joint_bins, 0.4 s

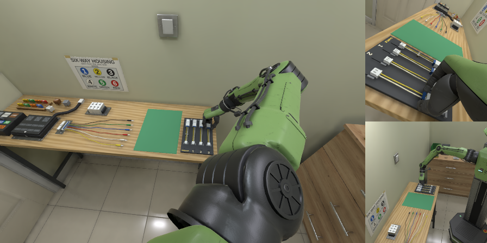R joints -58 89 64 48 70, 283 -579 824, -4 11 -99, 89 46 1, 8, tips 15 30 125, 15 64 126, 6 43 71, -10 40 64. Torso joints 706. Head -55 48. Camera 95 -65 1460, 38 -55 -74, -82 -57 0

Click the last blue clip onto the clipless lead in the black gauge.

128 129 128 133 128 23 128 128 128 128 128 128 128 128 129 128 128 129 128 128 128
